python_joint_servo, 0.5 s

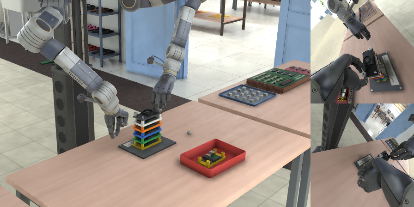R joints 45 83 -131 79 -42 53 67, 386 -190 918, 0 0 -100, -46 89 0, 9, tips 14 34 124, 25 58 126, 6 58 125, -10 43 56, -22 42 51. L joints 24 98 -142 100 -47 0 137, 405 49 963, 0 0 -100, -30 95 0, 22, tips 15 -28 124, 23 -65 125, 6 -65 125, -10 -40 66, -21 -39 59. Torso joints 732. Base. Camera 1613 -1261 1686, -64 68 -37, 72 69 1
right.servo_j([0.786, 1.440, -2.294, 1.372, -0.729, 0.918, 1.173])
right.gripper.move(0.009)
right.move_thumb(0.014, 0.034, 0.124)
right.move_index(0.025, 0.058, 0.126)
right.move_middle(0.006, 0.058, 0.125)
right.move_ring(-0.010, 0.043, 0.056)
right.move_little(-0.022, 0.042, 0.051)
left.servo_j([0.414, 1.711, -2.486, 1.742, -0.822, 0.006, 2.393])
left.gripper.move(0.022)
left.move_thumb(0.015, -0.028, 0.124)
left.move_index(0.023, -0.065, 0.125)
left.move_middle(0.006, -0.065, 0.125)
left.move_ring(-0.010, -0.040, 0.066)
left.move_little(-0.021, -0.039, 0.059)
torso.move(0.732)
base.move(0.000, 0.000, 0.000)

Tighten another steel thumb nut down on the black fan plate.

right.servo_j([0.787, 1.437, -2.295, 1.369, -0.730, 0.917, 1.170])
right.gripper.move(0.000)
right.move_thumb(0.017, 0.045, 0.121)
right.move_index(0.023, 0.053, 0.124)
right.move_middle(0.006, 0.051, 0.122)
right.move_little(-0.021, 0.042, 0.051)
left.servo_j([0.344, 1.744, -2.558, 1.820, -0.208, -0.240, 2.042])
left.gripper.move(0.021)
left.move_index(0.023, -0.064, 0.125)
torso.move(0.734)
